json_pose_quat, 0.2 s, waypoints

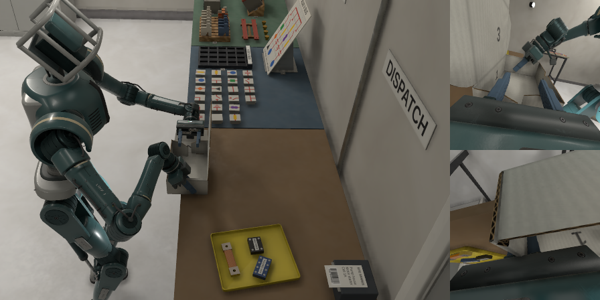R 448 -157 928, 54 -8 -84, 11 99 -3, 9. L 446 41 980, -13 -99 -2, -99 13 0, 59. Base. Camera 387 -1314 2125, 11 75 -66, 99 -12 3
{"right": {"position": [0.448, -0.157, 0.928], "rotation": [0.285, 0.050, 0.957, -0.028], "gripper": 0.009}, "left": {"position": [0.446, 0.041, 0.980], "rotation": [0.526, 0.473, -0.537, 0.460], "gripper": 0.059}, "base": [0.000, 0.000, 0.000]}

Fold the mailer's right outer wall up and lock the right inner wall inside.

{"right": {"position": [0.452, -0.158, 0.922], "rotation": [0.294, 0.051, 0.954, -0.041], "gripper": 0.000}, "left": {"position": [0.446, 0.043, 0.970], "rotation": [0.525, 0.474, -0.540, 0.457], "gripper": 0.060}}
